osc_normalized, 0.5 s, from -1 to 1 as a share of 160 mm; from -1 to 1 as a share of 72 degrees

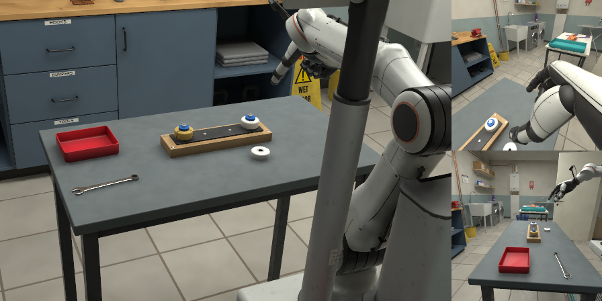R 541 -114 266, 57 8 -82, 29 -95 11, 67, tips 22 5 177, 22 123 178, 9 62 106, -14 57 94, -30 55 84. Camera -654 622 791, 79 -37 -49, -39 -92 6

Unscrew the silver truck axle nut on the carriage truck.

[0.084, 0.195, -0.094, 0.006, 0.082, 0.002, 0.48, 0.000, 0.106, -0.066, 0.007, -0.123, -0.134, 0.000, 0.000, 0.000, 0.000, 0.000, 0.000, 0.000, 0.000, 0.000]
